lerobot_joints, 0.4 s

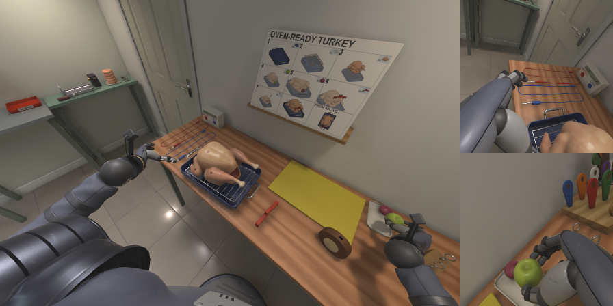R joints -3 43 -11 101 -19 -61 141, 543 -479 944, 80 0 -60, 2 -100 3, 39, tips 15 19 124, 24 74 125, 6 72 125, -10 41 57, -21 41 52. L joints -37 49 30 137 20 -60 120, 439 423 1092, 74 -35 -57, -33 -93 14, 96, tips 16 37 106, 21 -130 107, 4 -130 108, -12 -131 104, -30 -123 86. Torso joints 821. Base. Camera 126 28 1534, 65 25 -72, 35 -94 0
{"right_j1.pos": -3.4, "right_j2.pos": 42.8, "right_j3.pos": -11.3, "right_j4.pos": 101.1, "right_j5.pos": -18.9, "right_j6.pos": -61.1, "right_j7.pos": 141.1, "right_grip.pos": 41, "right_thumb_x.pos": 15.0, "right_thumb_y.pos": 18.8, "right_thumb_z.pos": 124.4, "right_index_x.pos": 23.9, "right_index_y.pos": 73.6, "right_index_z.pos": 125.3, "right_middle_x.pos": 6.2, "right_middle_y.pos": 72.0, "right_middle_z.pos": 125.3, "right_ring_x.pos": -9.8, "right_ring_y.pos": 41.3, "right_ring_z.pos": 56.8, "right_little_x.pos": -21.5, "right_little_y.pos": 41.1, "right_little_z.pos": 51.7, "left_j1.pos": -36.7, "left_j2.pos": 49.3, "left_j3.pos": 30.0, "left_j4.pos": 136.9, "left_j5.pos": 19.8, "left_j6.pos": -60.1, "left_j7.pos": 120.0, "left_grip.pos": 100, "left_thumb_x.pos": 15.6, "left_thumb_y.pos": 36.6, "left_thumb_z.pos": 106.4, "left_index_x.pos": 21.2, "left_index_y.pos": -130.2, "left_index_z.pos": 107.3, "left_middle_x.pos": 3.9, "left_middle_y.pos": -130.1, "left_middle_z.pos": 108.4, "left_ring_x.pos": -12.5, "left_ring_y.pos": -130.7, "left_ring_z.pos": 104.3, "left_little_x.pos": -30.1, "left_little_y.pos": -122.7, "left_little_z.pos": 86.3, "t1.pos": 820.7, "forward.pos": 0.0, "left.pos": 0.0, "turn_left.pos": 0.0}

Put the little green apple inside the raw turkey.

{"right_j1.pos": -3.5, "right_j2.pos": 43.3, "right_j3.pos": -12.6, "right_j4.pos": 106.9, "right_j5.pos": -14.5, "right_j6.pos": -63.1, "right_j7.pos": 137.2, "right_grip.pos": 25, "right_thumb_x.pos": 16.2, "right_thumb_y.pos": 30.4, "right_thumb_z.pos": 122.6, "right_index_x.pos": 23.5, "right_index_y.pos": 67.6, "right_index_z.pos": 124.1, "right_middle_x.pos": 6.4, "right_middle_y.pos": 67.9, "right_middle_z.pos": 123.7, "right_ring_x.pos": -10.3, "right_ring_y.pos": 42.6, "right_ring_z.pos": 55.7, "right_little_x.pos": -21.3, "right_little_y.pos": 41.4, "right_little_z.pos": 50.9, "left_j1.pos": -36.8, "left_j2.pos": 49.3, "left_j3.pos": 30.2, "left_j4.pos": 136.9, "left_j5.pos": 20.0, "left_j6.pos": -60.1, "left_j7.pos": 119.9, "left_grip.pos": 100, "left_thumb_x.pos": 14.7, "left_thumb_y.pos": 36.5, "left_thumb_z.pos": 106.7, "left_index_x.pos": 21.0, "left_index_y.pos": -129.5, "left_index_z.pos": 106.7, "left_middle_x.pos": 3.9, "left_middle_y.pos": -130.2, "left_middle_z.pos": 108.3, "left_ring_x.pos": -12.9, "left_ring_y.pos": -131.1, "left_ring_z.pos": 104.8, "left_little_x.pos": -30.9, "left_little_y.pos": -124.8, "left_little_z.pos": 83.2, "t1.pos": 820.1, "forward.pos": 0.0, "left.pos": 0.0, "turn_left.pos": 0.0}
